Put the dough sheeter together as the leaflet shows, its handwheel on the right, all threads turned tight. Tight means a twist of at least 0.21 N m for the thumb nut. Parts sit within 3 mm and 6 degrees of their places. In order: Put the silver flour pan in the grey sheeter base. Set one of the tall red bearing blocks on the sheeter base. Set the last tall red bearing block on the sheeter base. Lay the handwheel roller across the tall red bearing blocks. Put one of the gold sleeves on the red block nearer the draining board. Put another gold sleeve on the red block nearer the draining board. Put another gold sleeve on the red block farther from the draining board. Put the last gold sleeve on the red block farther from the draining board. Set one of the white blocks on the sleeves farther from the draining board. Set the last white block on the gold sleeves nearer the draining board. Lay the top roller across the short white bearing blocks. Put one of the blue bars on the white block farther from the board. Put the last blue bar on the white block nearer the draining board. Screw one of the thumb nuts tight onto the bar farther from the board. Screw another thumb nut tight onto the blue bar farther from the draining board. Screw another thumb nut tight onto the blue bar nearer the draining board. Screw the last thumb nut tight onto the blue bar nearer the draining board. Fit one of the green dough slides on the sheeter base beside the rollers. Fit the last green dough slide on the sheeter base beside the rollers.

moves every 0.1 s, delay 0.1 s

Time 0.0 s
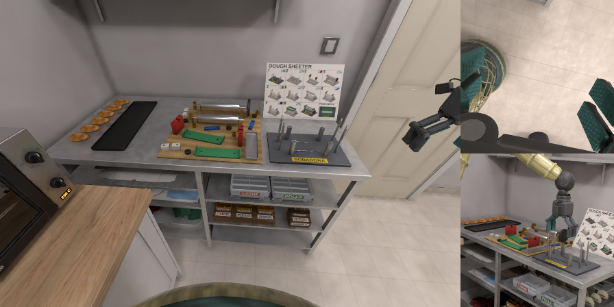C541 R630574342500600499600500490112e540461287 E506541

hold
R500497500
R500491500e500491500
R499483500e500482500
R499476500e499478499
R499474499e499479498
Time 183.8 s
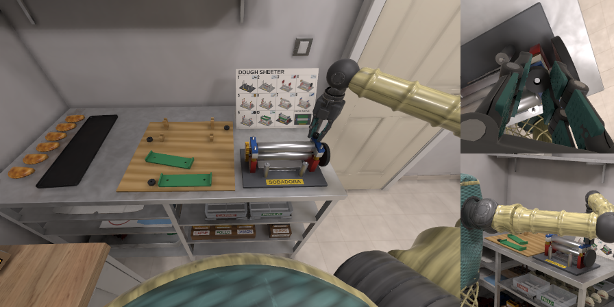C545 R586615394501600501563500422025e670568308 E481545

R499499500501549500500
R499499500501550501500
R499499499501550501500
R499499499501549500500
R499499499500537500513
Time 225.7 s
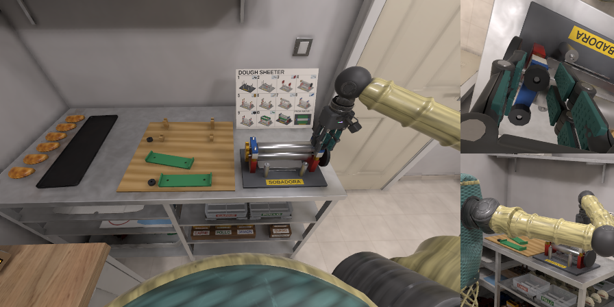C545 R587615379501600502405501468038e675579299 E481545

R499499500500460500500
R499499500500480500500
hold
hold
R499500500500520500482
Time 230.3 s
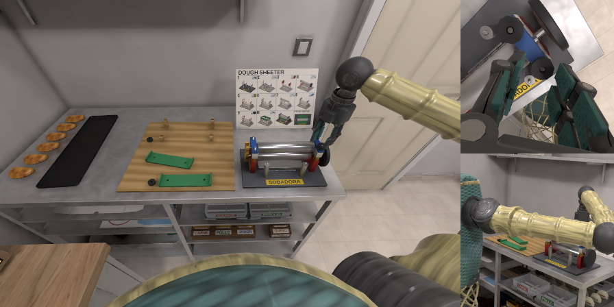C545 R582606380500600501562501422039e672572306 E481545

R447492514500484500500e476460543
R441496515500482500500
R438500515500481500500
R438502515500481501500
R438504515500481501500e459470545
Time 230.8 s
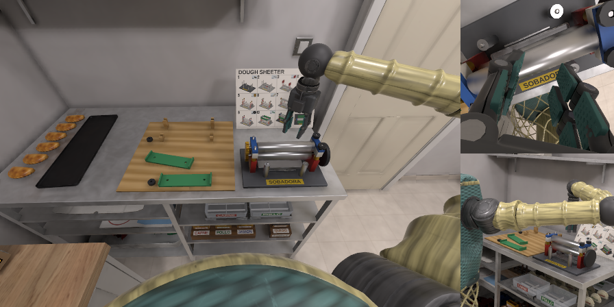C545 R553603388501600501584500446042e654549331 E481545

R439506516501481501500e456474543
R439508516501481501500e453478541
R439508516500482501500e450482540
R439508516500482501500e449486538
R439509516501481501500e448490535
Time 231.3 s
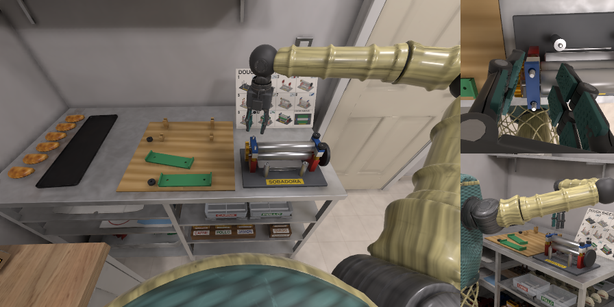C545 R519607397500600500598500478042e627537354 E481545

R440510515501481501500e446494533
R440511515501481501500e444497531
R439511516501481501500e445500528
R440512516500481501500e443504526
R440512515500482501500e443506523
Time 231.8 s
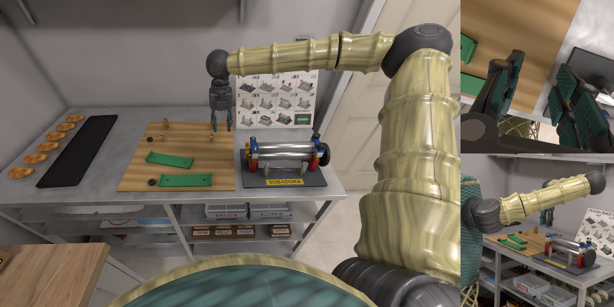C545 R486613405500600500599500515041e596535370 E481545

R440513515501482501500e443508520
R441514516501481500500e442511518
R441514516501481500500e442513515
R441515516501482501500e442514512
R441516516501482501500e442517509
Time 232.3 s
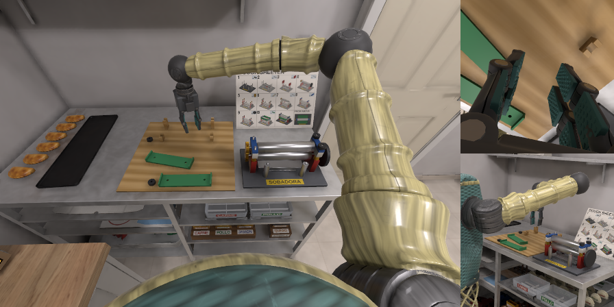C545 R453620413501600499588500548041e563541380 E481545

R441516516501481501500e441519506
R442517516501481501500e440520503
R443518516501482501500e439522500
R443520516502482500500e438524496
R445522515502483500500e439525492
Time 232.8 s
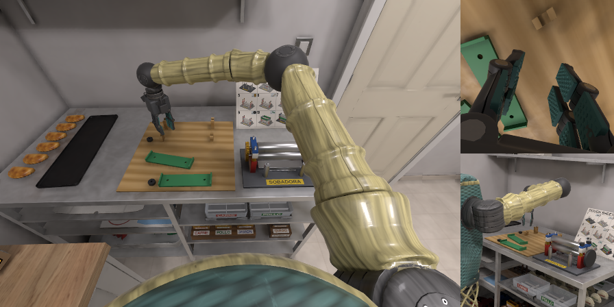C545 R421629422500600499566501575042e528553380 E481545

R450523514501485501500e443527490
R462522511501488501500e456525490
R478518507502492501500
R490511504
R497504502501499500500
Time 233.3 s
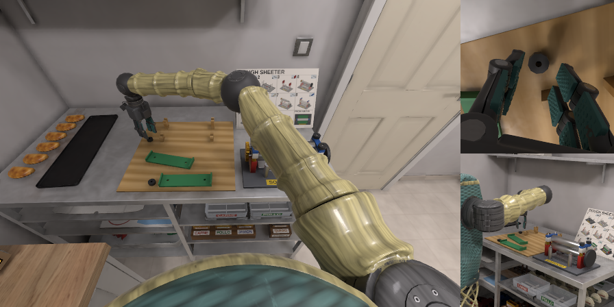C545 R400640427500600499548500588042e507564376 E481545

hold
hold
hold
hold
hold
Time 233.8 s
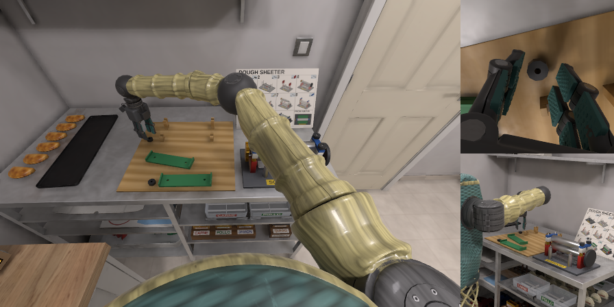C545 R400641427500600500547500588042e507564376 E481545

R501500501
hold
hold
hold
R501508500
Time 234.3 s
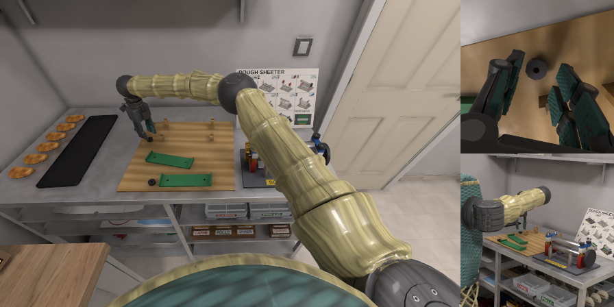C545 R400641427500600500547500588042e507564376 E481545

R501517500501499500500
R500519500
R500515500500500500476
R500508500
hold
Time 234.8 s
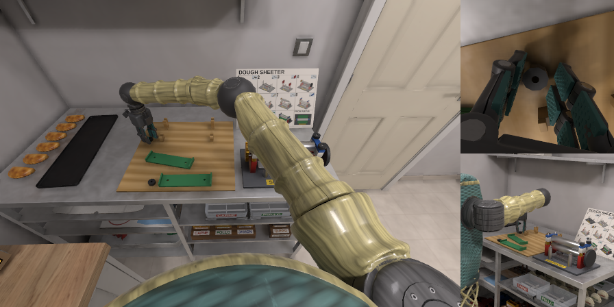C545 R400649428500600500547499588028e506568376 E481545

hold
R500499499
R501492499500499500500e504498501
R503483499500498500500e507494502
R512476497500494500500
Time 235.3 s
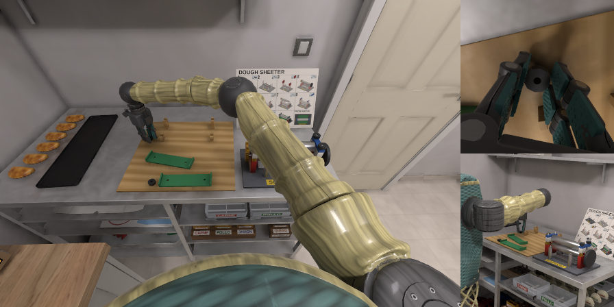C545 R401645427500600501545499589027e508566376 E481545

R523473493500488500500
R537471489499481500500
R548470486499475500500e558477511
R555472484499471500500e565483510
R558475483498469499500e566483505
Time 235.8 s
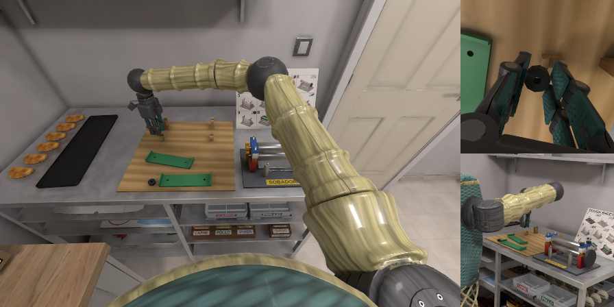C545 R422630421499600502508498600027e535554382 E481545

R560476483498468499500e564485502
R560478482499468499500e565489499
R561480483499468499500e564492496
R561481482499467499500e563492492
R561482482499467499500e562495489
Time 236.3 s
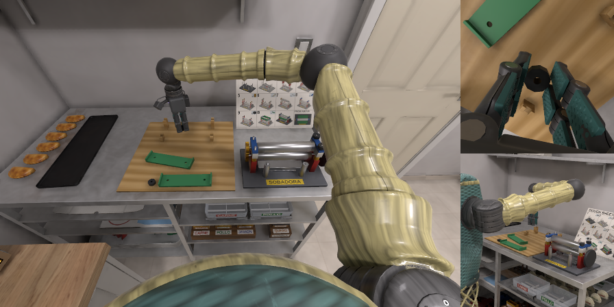C545 R455618412499600501450498586027e571547380 E481545

R561483482499467499500e562497486
R562484482499467499500e562499483
R562485482499467499500e561501480
R562487482499467499500e560504477
R562488482499467499500e558505474
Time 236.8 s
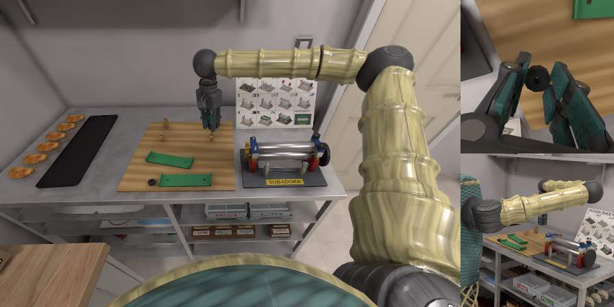C545 R489610402499600501409499541027e605547370 E481545

R563490482499467498500e558508471
R561492482499467499500e555510469
R554496484499471499500e548511470
R545500487499476499500e540511473
R530506491499483499500
